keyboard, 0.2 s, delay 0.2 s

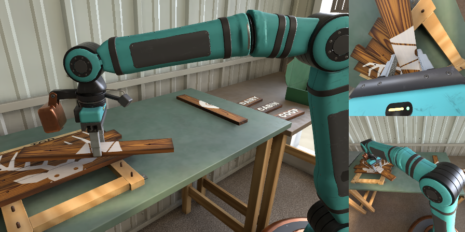R -200 343 583, 1 100 1, 13 1 -99, 54. Camera 1277, 0 40 92, 100 -1 0

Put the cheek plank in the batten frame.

> a15 f6 s27 q10 x11
